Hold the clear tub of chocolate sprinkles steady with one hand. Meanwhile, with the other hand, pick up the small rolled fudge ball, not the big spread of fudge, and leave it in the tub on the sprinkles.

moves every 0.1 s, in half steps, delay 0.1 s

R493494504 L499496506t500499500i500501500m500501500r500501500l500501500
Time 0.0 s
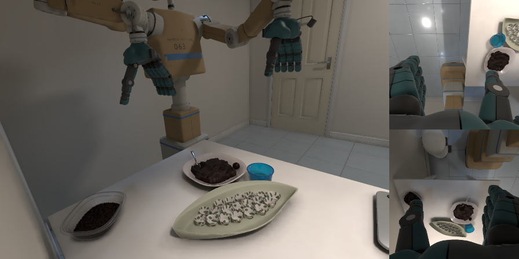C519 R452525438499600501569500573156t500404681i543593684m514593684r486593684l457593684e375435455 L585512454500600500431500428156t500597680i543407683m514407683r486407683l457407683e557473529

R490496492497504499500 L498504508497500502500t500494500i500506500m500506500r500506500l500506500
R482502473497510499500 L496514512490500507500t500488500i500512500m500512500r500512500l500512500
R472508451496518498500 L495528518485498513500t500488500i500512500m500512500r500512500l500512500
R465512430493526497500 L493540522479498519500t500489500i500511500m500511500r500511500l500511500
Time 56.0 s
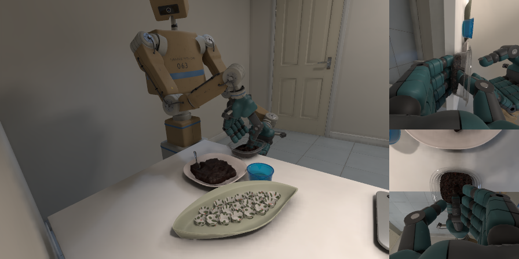C519 R550578447521597513432505573042t500466681i543533684m514533684r486533684l457533684e473546482 L558599456440521423487402483000t500512680i543489684m514489684r486489684l457489684e552546565

Rt500479500i500518500m500518500r500518500l500518500
Rt500478500i500519500m500519500r500519500l500519500
Rt500478500i500519500m500519500r500519500l500519500
Rt500478500i500519500m500519500r500519500l500519500
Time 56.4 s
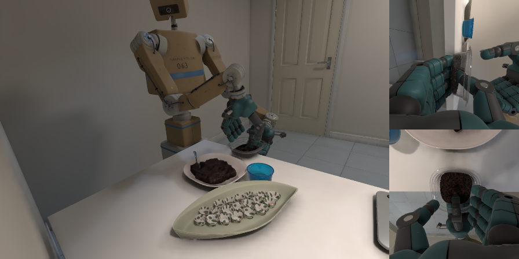C519 R550578447521597513432505573078t500448681i543552684m514552684r486552684l457552684e473546482 L558599456440521423487402483000t500512680i543489684m514489684r486489684l457489684e552546565

Rt500479499i500518500m500518500r500518500l500518500
Rt500479499i500514500m500514500r500514500l500514500
Rt500482500i500519500m500519500r500519500l500519500
Rt500481499i500517499m500517499r500517499l500517499
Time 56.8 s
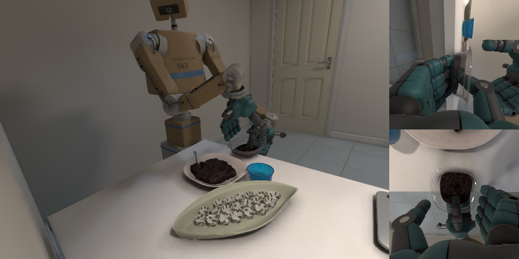C519 R550578447521597513432505573123t500425681i543574684m514574684r486574684l457574684e473546482 L558599456440521423487402483000t500512680i543489684m514489684r486489684l457489684e552546565

hold
hold
Ri500502500m500502500r500502500l500502500
hold
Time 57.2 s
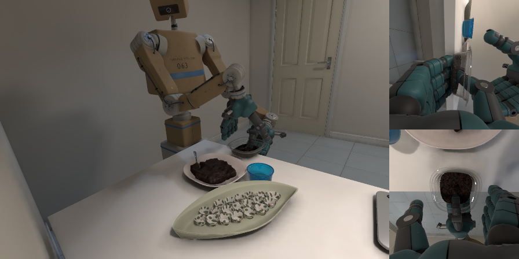C519 R550578447521597513432505573156t500405680i543593683m514593683r486593683l457593683e473546482 L558599456440521423487402483000t500512680i543489684m514489684r486489684l457489684e552546565

hold
hold
hold
hold
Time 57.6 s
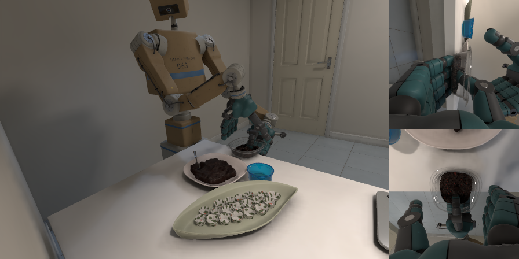C519 R550578447521597513432505573156t500403680i543594683m514594683r486594683l457594683e473546482 L558599456440521423487402483000t500512680i543489684m514489684r486489684l457489684e552546565

hold
hold
hold
hold
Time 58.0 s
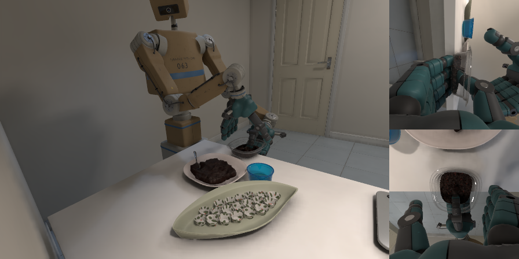C519 R550578447521597513432505573156t500403680i543594683m514594683r486594683l457594683e473546482 L558599456440521423487402483000t500512680i543489684m514489684r486489684l457489684e552546565

hold
hold
hold
hold
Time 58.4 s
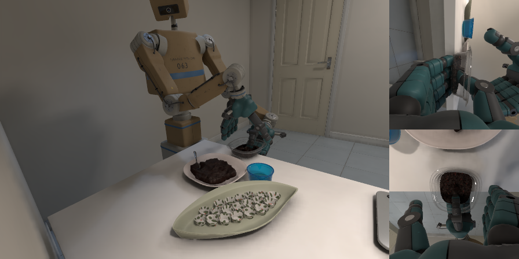C519 R550578447521597513432505573156t500403680i543594683m514594683r486594683l457594683e473546482 L558599456440521423487402483000t500512680i543489684m514489684r486489684l457489684e552546565

hold
hold
hold
hold
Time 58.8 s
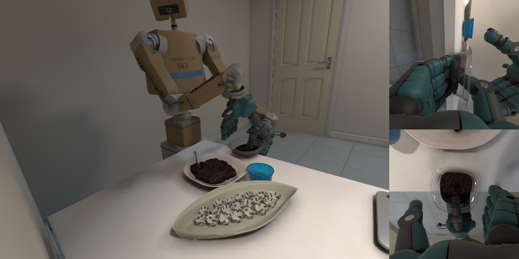C519 R550578447521597513432505573156t500403680i543594683m514594683r486594683l457594683e473546482 L558599456440521423487402483000t500512680i543489684m514489684r486489684l457489684e552546565

hold
hold
hold
hold
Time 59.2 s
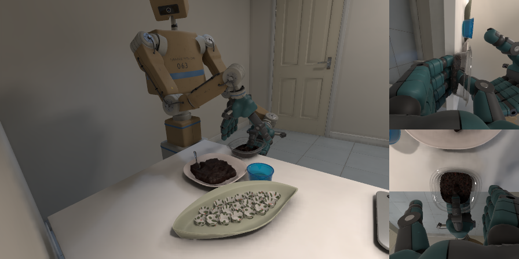C519 R550578447521597513432505573156t500403680i543594683m514594683r486594683l457594683e473546482 L558599456440521423487402483000t500512680i543489684m514489684r486489684l457489684e552546565

hold
hold
hold
hold
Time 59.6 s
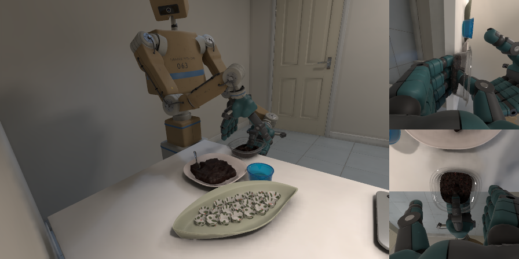C519 R550578447521597513432505573156t500403680i543594683m514594683r486594683l457594683e473546482 L558599456440521423487402483000t500512680i543489684m514489684r486489684l457489684e552546565

hold
hold
hold
hold
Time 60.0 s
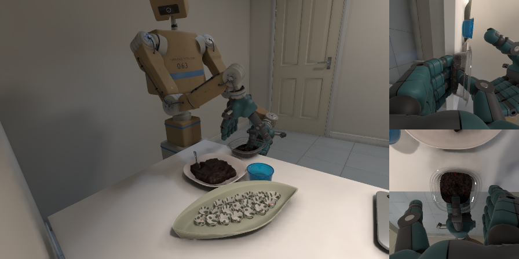C519 R550578447521597513432505573156t500403680i543594683m514594683r486594683l457594683e473546482 L558599456440521423487402483000t500512680i543489684m514489684r486489684l457489684e552546565

hold
hold
hold
hold
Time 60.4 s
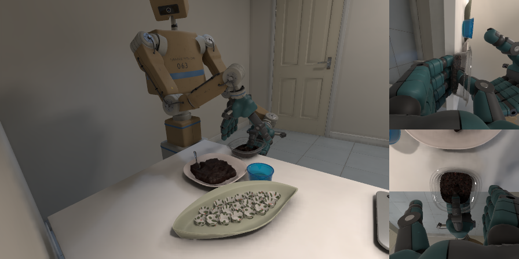C519 R550578447521597513432505573156t500403680i543594683m514594683r486594683l457594683e473546482 L558599456440521423487402483000t500512680i543489684m514489684r486489684l457489684e552546565

hold
hold
hold
hold
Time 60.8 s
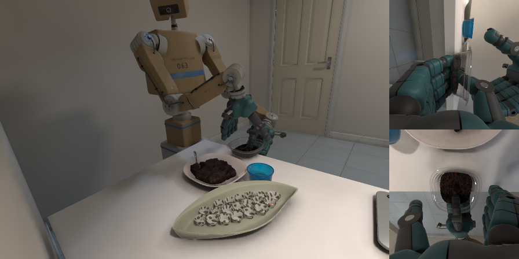C519 R550578447521597513432505573156t500403680i543594683m514594683r486594683l457594683e473546482 L558599456440521423487402483000t500512680i543489684m514489684r486489684l457489684e552546565

hold
hold
hold
hold
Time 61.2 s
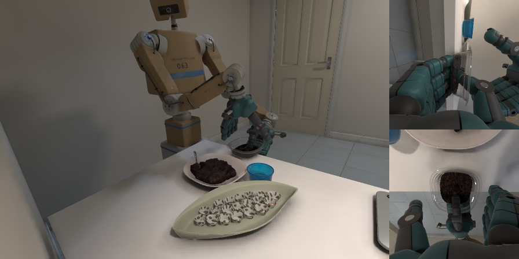C519 R550578447521597513432505573156t500403680i543594683m514594683r486594683l457594683e473546482 L558599456440521423487402483000t500512680i543489684m514489684r486489684l457489684e552546565

hold
hold
hold
hold
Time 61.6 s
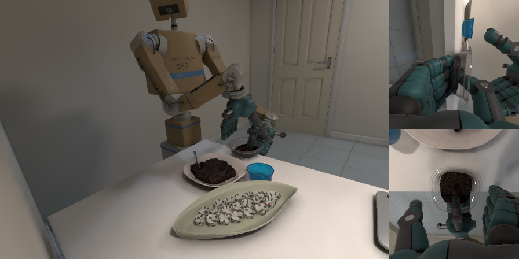C519 R550578447521597513432505573156t500403680i543594683m514594683r486594683l457594683e473546482 L558599456440521423487402483000t500512680i543489684m514489684r486489684l457489684e552546565

hold
hold
hold
R499498503
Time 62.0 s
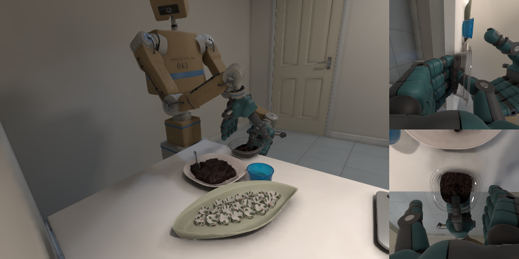C519 R550578447521597513432505573156t500403680i543594683m514594683r486594683l457594683e473546482 L558599456440521423487402483000t500512680i543489684m514489684r486489684l457489684e552546565

R499500503
R499502503499500503500
hold
R499500503501500502500
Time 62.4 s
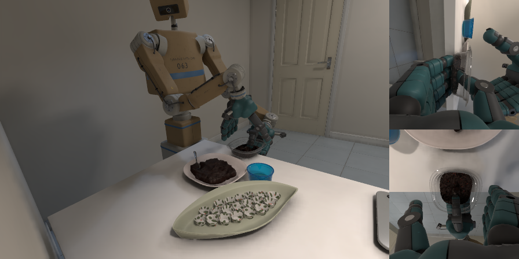C519 R550579447520597513432505573156t500403680i543594683m514594683r486594683l457594683e473545482 L558599456440521423487402483000t500512680i543489684m514489684r486489684l457489684e552546565

R499500503501500502500
R500500500
R501500502499500503500
R499500503
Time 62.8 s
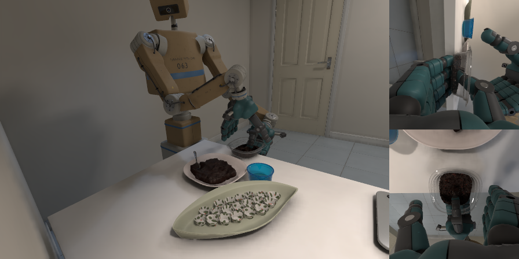C519 R550580447519597513431504573156t500403680i543594683m514594683r486594683l457594683e473545482 L558599456440521423487402483000t500512680i543489684m514489684r486489684l457489684e552546565

R499500503
R499500503501500502500
R499500503
R499500503499500503500
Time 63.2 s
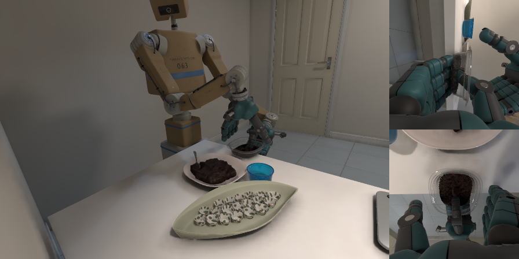C519 R550581447517598514431502573156t500403680i543594683m514594683r486594683l457594683e474545482 L558599456440521423487402483000t500512680i543489684m514489684r486489684l457489684e552546565

R498502501
R499500503501500502500
R498502501501500502500
R498508501
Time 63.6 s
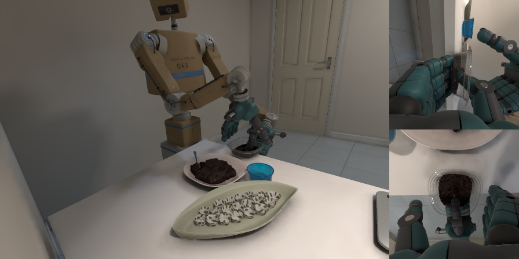C519 R550582447516598514431501573156t500403680i543594683m514594683r486594683l457594683e475544481 L558599456440521423487402483000t500512680i543489684m514489684r486489684l457489684e552546565

R499514503
R499522503
R499528503
R499530503
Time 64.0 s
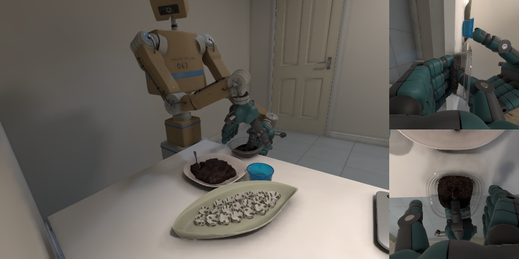C519 R550585447515598514431500573156t500403680i543594683m514594683r486594683l457594683e475545482 L558599456440521423487402483000t500512680i543489684m514489684r486489684l457489684e552546565

R497526502
R497520502
R499514503
hold
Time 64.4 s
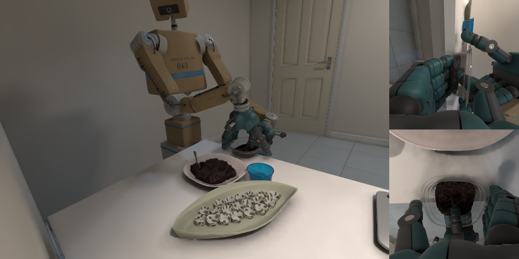C519 R550592447515598514431500573156t500403680i543594683m514594683r486594683l457594683e474546484 L558599456440521423487402483000t500512680i543489684m514489684r486489684l457489684e552546565

hold
hold
R498498501t500504500i500496500r500496500l500496500
Rt500509500i500491500r500491500l500491500
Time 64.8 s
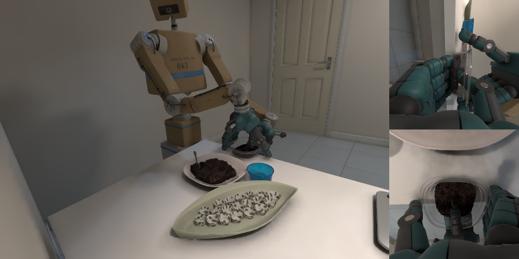C519 R550593447515598514431500573156t500403680i543594683m514594683r486594683l457594683e474546484 L558599456440521423487402483000t500512680i543489684m514489684r486489684l457489684e552546565

Rt500508501i500487501r500487501l500487501
Rt500499500i500487500r500487500l500487500
Ri500487501r500487501l500487501
R500498500t500505502i500499501m500499501r500498501l500498501
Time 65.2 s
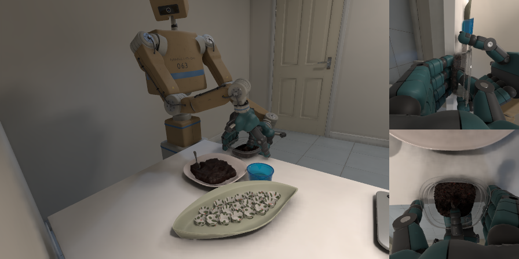C519 R550593447514598515431499573155t500407680i543588683m514588683r486588683l457588683e474546484 L558599456440521423487402483000t500512680i543489684m514489684r486489684l457489684e552546565

Rt500515504i500499501m500499501r500497502l500497502
Rt500521505i500497501m500497501r500495502l500495502
Rt500520505i500494502m500494502r500493502l500493502
Rt500517505i500492503m500492503
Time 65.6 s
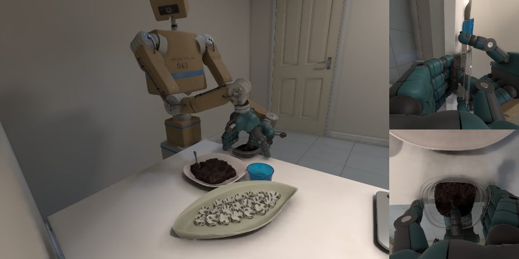C519 R550593447514598514431499573153t500409681i543588683m514588683r486588683l457588683e474546484 L558599456440521423488402483000t500512680i543489684m514489684r486489684l457489684e552546565

Rr500492503
Rt500514504i500492503m500492503
hold
hold
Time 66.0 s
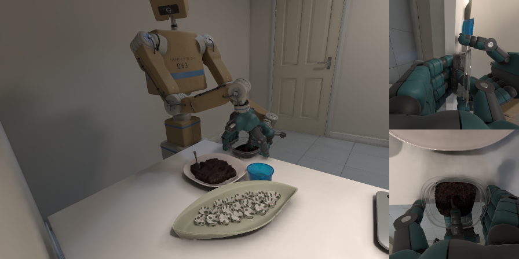C519 R550593447515598514432500573149t500412681i543587684m514588683r486587684l457587684e474546484 L558599456440521423488402483000t500512680i543489684m514489684r486490684l457490684e552546565

hold
hold
hold
hold
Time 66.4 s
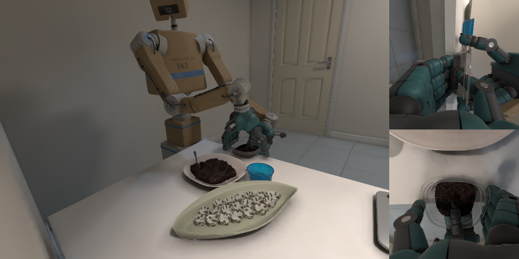C519 R550592447515598514432500573150t500412681i543588684m514588684r486587684l457587684e474546484 L558599456440521423488402483000t500512680i543489684m514489684r486490684l457490684e552546565

hold
hold
hold
hold
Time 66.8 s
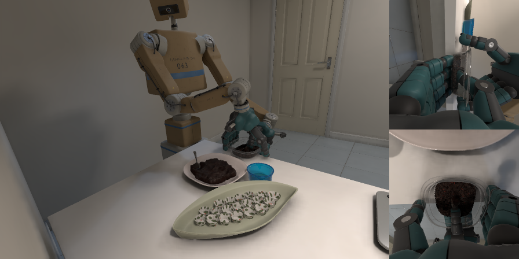C519 R550592447515598514432500573150t500412681i543588684m514588684r486587684l457587684e474546484 L558599456440521423488402483000t500512680i543489684m514489684r486490684l457490684e552546565

hold
hold
hold
hold
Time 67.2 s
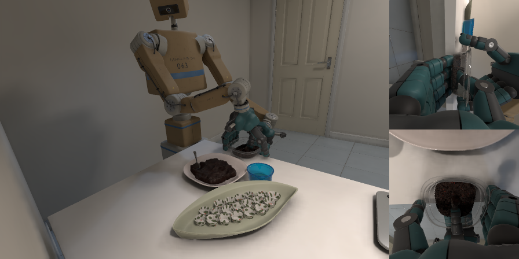C519 R550592447515598514432500573150t500412681i543588684m514588684r486587684l457587684e474546484 L558599456440521423488402483000t500512680i543489684m514489684r486490684l457490684e552546565

hold
hold
hold
hold
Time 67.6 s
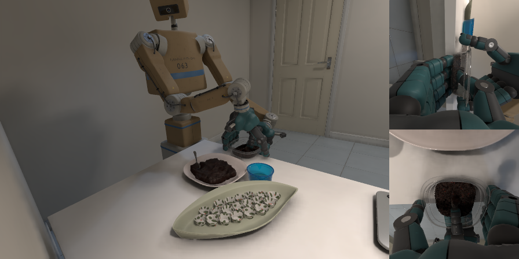C519 R550592447515598514432500573150t500412681i543588684m514588684r486587684l457587684e474546484 L558599456440521423488402483000t500512680i543489684m514489684r486490684l457490684e552546565

hold
hold
hold
Rt500512503i500492502r500492502l500493502
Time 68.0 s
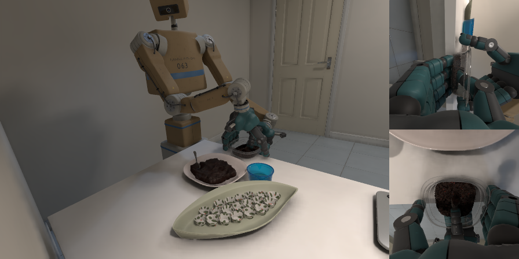C519 R550592447515598514432500573150t500412681i543588684m514588684r486587684l457587684e474546484 L558599456440521423488402483000t500512680i543489684m514489684r486489684l457490684e552546565

Lt500497497i500499498m500499498r500499498l500499498
Lt500514501i500488500m500488500r500488500l500488500
Lt500523501i500481500m500481500r500481500l500481500
Rt500513503i500492502m500492502r500491502l500493502 Lt500523501i500475500m500476500r500476500l500476500
